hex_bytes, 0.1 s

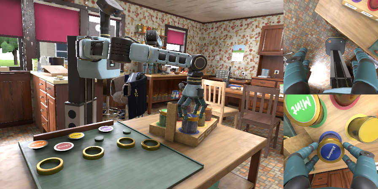R 220 227 766, 0 100 0, 90 0 44, 58, tips 19 -37 130, 19 37 131, -19 38 131, -19 -39 131. L 56 81 1198, 0 100 0, -27 0 -96, 112, tips 19 66 131, 19 -66 131, -19 -66 131, -19 66 131. Base. Camera 340, 1 19 98, 100 -5 0

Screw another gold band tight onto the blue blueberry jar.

7F78177BB8028016965838007B380280084D80180084D8018007BF801801805800800800800000800800800800800800800800800800800800800800800
